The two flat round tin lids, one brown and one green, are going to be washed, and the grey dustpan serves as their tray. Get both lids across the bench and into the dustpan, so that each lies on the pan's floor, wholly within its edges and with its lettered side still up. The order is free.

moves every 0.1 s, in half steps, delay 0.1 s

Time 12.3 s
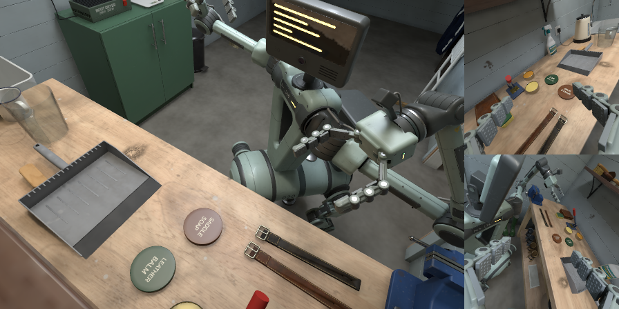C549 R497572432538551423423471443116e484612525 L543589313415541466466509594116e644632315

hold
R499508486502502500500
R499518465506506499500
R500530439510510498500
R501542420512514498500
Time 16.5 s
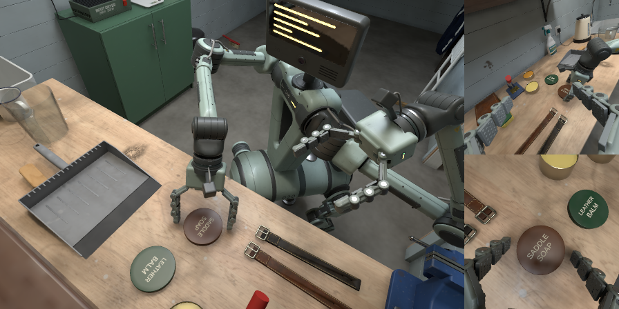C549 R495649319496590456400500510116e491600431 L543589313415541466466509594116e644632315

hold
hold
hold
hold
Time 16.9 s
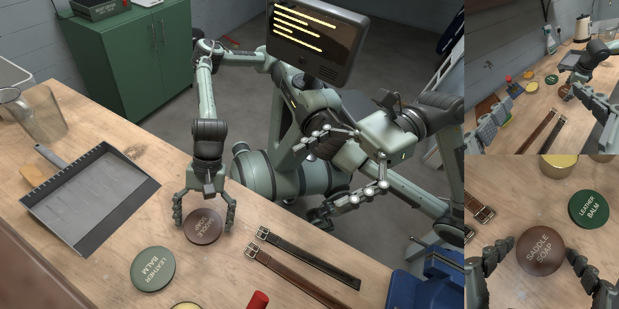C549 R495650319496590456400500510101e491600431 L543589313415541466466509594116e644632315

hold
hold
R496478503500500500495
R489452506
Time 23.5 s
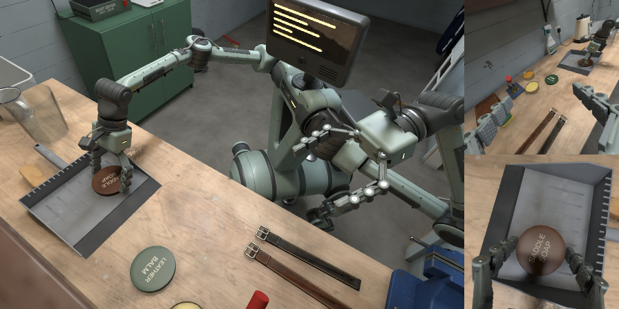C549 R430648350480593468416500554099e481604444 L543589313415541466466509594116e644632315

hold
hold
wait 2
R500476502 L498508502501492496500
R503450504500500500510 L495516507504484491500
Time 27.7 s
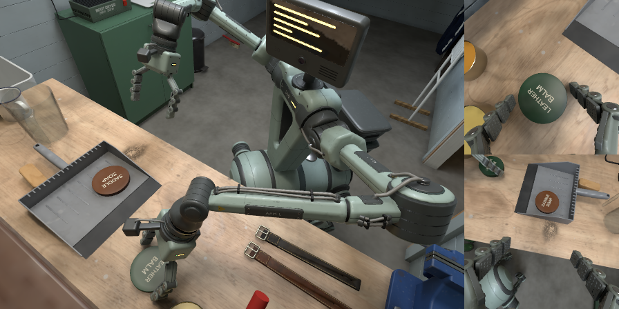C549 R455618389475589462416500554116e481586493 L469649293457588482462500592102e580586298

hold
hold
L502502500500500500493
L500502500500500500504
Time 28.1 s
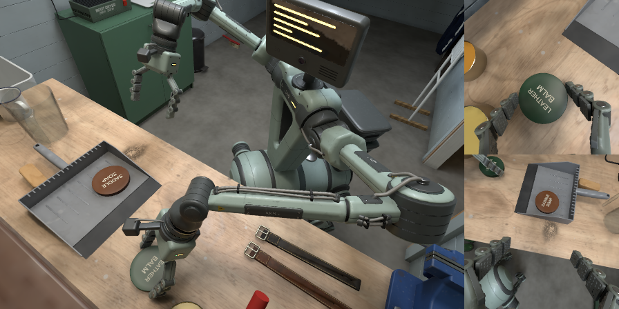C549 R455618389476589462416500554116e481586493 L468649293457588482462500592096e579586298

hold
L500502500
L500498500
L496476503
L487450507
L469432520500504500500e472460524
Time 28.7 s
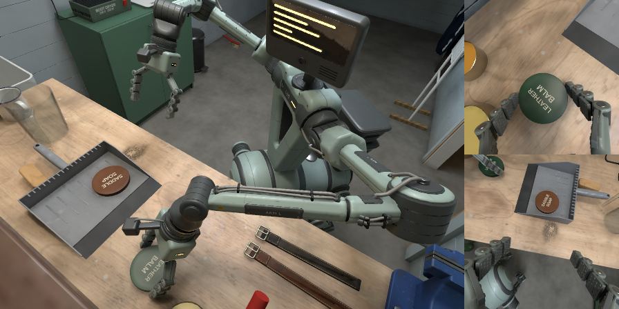C549 R455618389476589462416500554116e481586493 L468648294457588482462500592096e579586298

L450430534500506500500e453452532
L432448546500508500500e436458535
L419470553500510502500e423468535
L411488556500512502500e419490526
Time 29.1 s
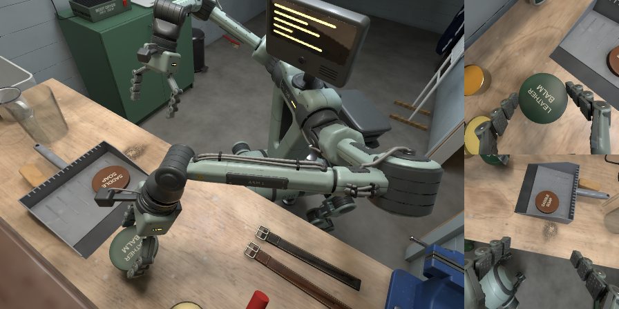C549 R455618389475589462416500554116e481586493 L458634300457589484465500594096e569577305

L410496558500514502500e415516515
L411502558498514502500e416534508
L413504558498514502500e418532516
L415504555500512502500e420520530
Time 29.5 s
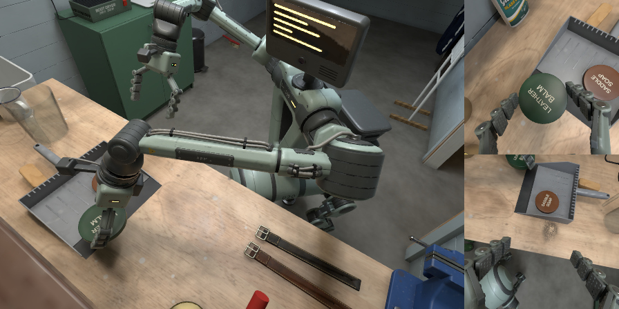C549 R455618389475589462416500554116e481586493 L439632313456589488475501597096e550578310

L419504553501508504500e425522531
L431504544501506504500e436522529
L445506533e450520526
L462502524e462524514
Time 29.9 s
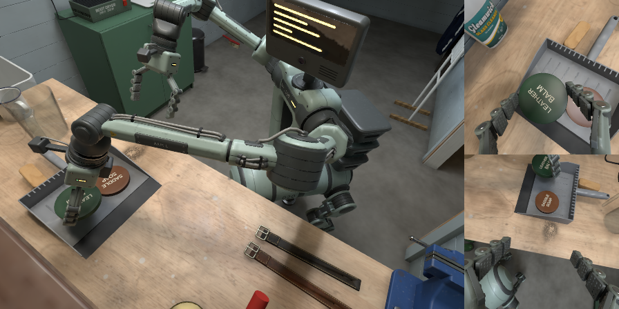C549 R455618389475589462416500554116e481586493 L421633325455589491482500598096e533583317

L476502513e474528501
Le489520496
L498500500
L500498500
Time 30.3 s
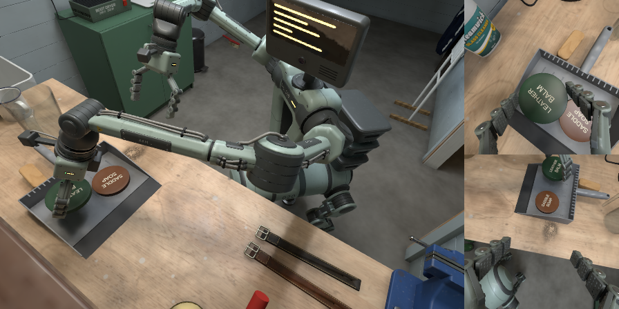C549 R455619389476589462416500554116e481586493 L415634328454588492482500598096e527588318

hold
L500504500
L500520498
L497536496
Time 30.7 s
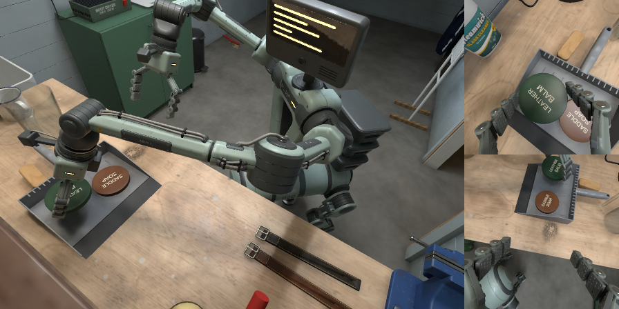C549 R455618389475589462416500554116e481586493 L415634329454588492482500598096e527588318

L497544496
L500544498
L502538498
L500530500
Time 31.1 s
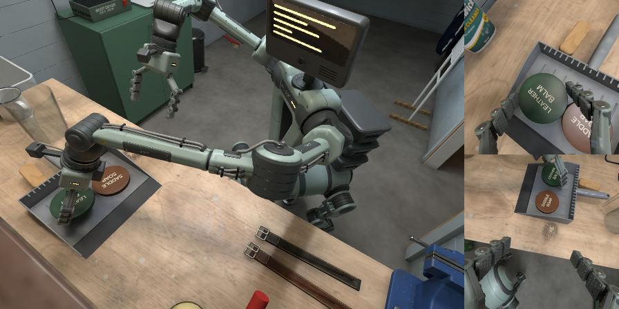C549 R455618389476589462416500554116e481586493 L415643328454588492482500598096e527591317

L500522500
L500514500500500500510
L500506500
hold
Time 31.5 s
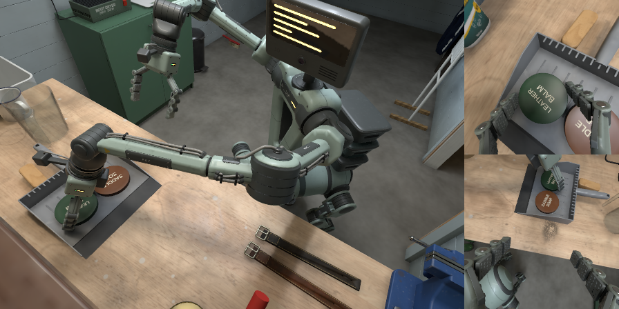C549 R455618389476589462416500554116e481586493 L415648328454588492482500598096e527593316

hold
hold
hold
hold
hold
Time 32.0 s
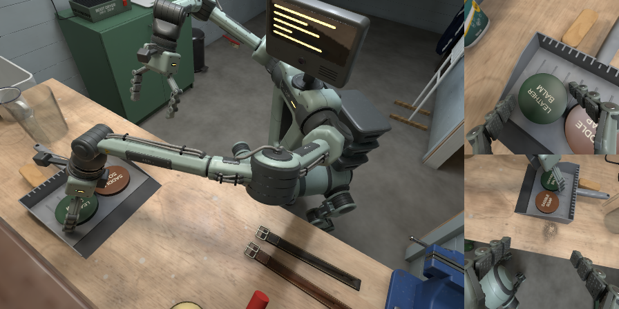C549 R455618389476589462416500554116e481586493 L415648328454588492482500598106e527593316

L502476500
L504450501500500500510
L513424504
L524414506
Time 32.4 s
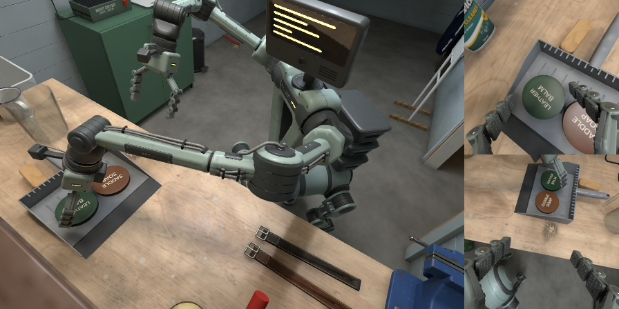C549 R455618389476589462416500554116e481586493 L416641328454588492482500598106e527591316

L536408505
L549416509
L561428510
L563444510
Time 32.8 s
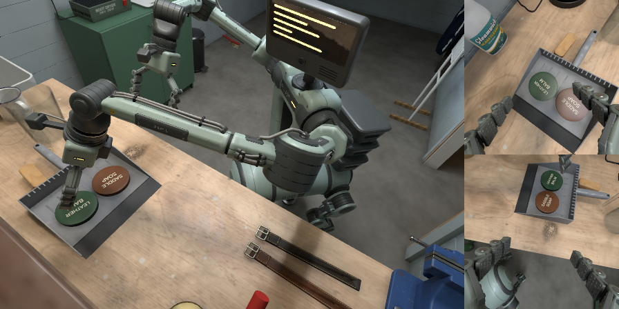C549 R455618389476589462416500554116e481586493 L427620330453588492482500598116e537581315

L551464508500500498500
L534480506
L517494503
hold
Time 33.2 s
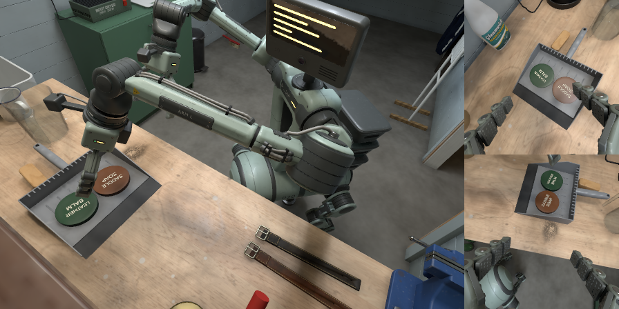C549 R455618389476589462416500554116e481586493 L435614331453588491482500598116e543579313

hold
hold
hold
hold
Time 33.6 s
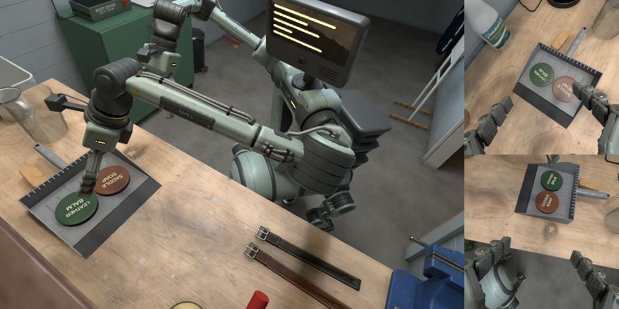C549 R455618389476589462416500554116e481586493 L435615331454588491482500598116e543579313

hold
hold
hold
hold
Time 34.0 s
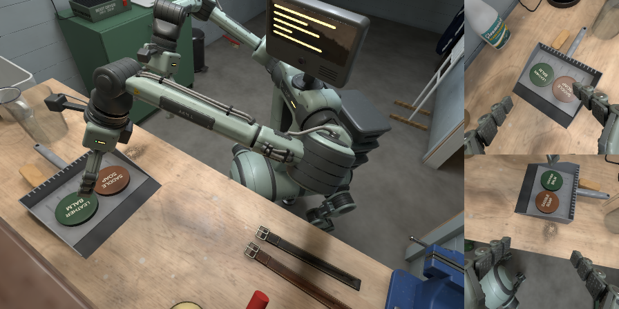C549 R455618389476589462416500554116e481586493 L435615331454588491482500598116e543579313

done
